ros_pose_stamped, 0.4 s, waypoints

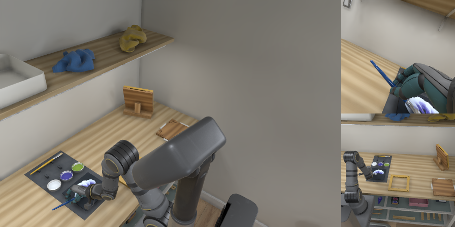R 492 57 66, 35 42 -84, 93 -7 36, 6, tips 13 30 104, 17 48 105, 3 48 105. Base. Camera -147 433 1049, 38 -72 -58, -84 -53 10
pose: {position: {x: 0.4919, y: 0.0575, z: 0.0656}, orientation: {x: -0.675, y: -0.681, z: -0.284, w: 0.022}}
gripper: {position: 0.0056}
thumb: {thumb_x: 0.0127, thumb_y: 0.0300, thumb_z: 0.1045}
index: {index_x: 0.0172, index_y: 0.0484, index_z: 0.1047}
middle: {middle_x: 0.0030, middle_y: 0.0479, middle_z: 0.1050}
base: {forward: 0.0000, left: 0.0000, turn_left: 0.000}

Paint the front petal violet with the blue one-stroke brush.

pose: {position: {x: 0.4748, y: 0.0384, z: 0.0589}, orientation: {x: -0.603, y: -0.750, z: -0.269, w: 0.044}}
gripper: {position: 0.0000}
thumb: {thumb_x: 0.0129, thumb_y: 0.0396, thumb_z: 0.1018}
index: {index_x: 0.0170, index_y: 0.0431, index_z: 0.1028}
middle: {middle_x: 0.0033, middle_y: 0.0440, middle_z: 0.1032}
